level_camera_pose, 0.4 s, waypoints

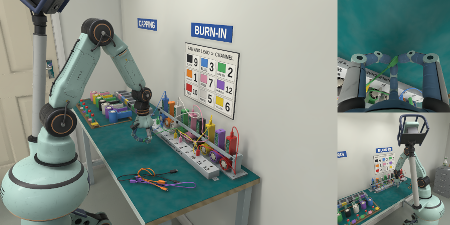R -121 633 1212, 4 100 -1, -51 3 86, 15, tips 0 -15 132, 16 9 131, -11 7 132. Base. Camera 683, 0 37 93, 100 1 0
R470658553504600499449503586015t500500500i500500500m500500500 B500500500

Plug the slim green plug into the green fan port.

R470624557514598490489512599000t500504498i495497497m505495496
